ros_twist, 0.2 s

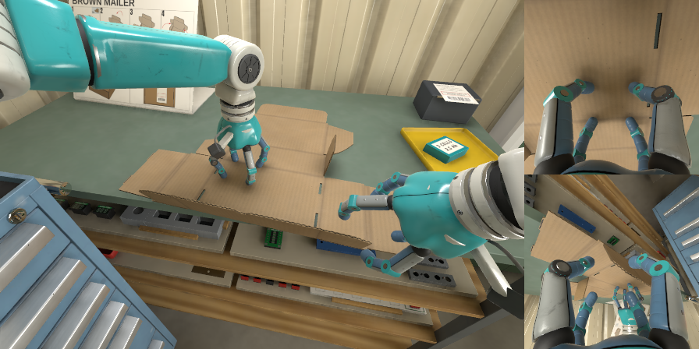R 368 -104 87, 41 33 -85, 3 93 37, 66, tips 0 -40 123, 39 0 123, 0 40 123, -40 0 123. L 536 115 15, 1 1 -100, -56 83 1, 65, tips 0 39 123, 40 0 123, 0 -39 123, -40 0 123. Base. Head 9 42. Camera 158 13 351, 73 11 -67, 15 -99 0

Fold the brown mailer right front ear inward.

right_twist: {linear: {x: 0.026, y: -0.012, z: -0.139}, angular: {x: 0.00, y: 0.00, z: 0.00}}
right_gripper: {position: 0.066}
right_thumb: {thumb_x: 0.000, thumb_y: 0.000, thumb_z: 0.000}
right_index: {index_x: 0.000, index_y: 0.000, index_z: 0.000}
right_middle: {middle_x: 0.000, middle_y: 0.000, middle_z: 0.000}
right_ring: {ring_x: 0.000, ring_y: 0.000, ring_z: 0.000}
left_twist: {linear: {x: 0.000, y: 0.000, z: 0.000}, angular: {x: 0.00, y: 0.00, z: 0.00}}
left_gripper: {position: 0.065}
left_thumb: {thumb_x: 0.000, thumb_y: 0.000, thumb_z: 0.000}
left_index: {index_x: 0.000, index_y: 0.000, index_z: 0.000}
left_middle: {middle_x: 0.000, middle_y: 0.000, middle_z: 0.000}
left_ring: {ring_x: 0.000, ring_y: 0.000, ring_z: 0.000}
cmd_vel: {linear: {x: 0.000, y: 0.000}, angular: {z: 0.00}}
head: {pan: 0.00, tilt: 0.00}
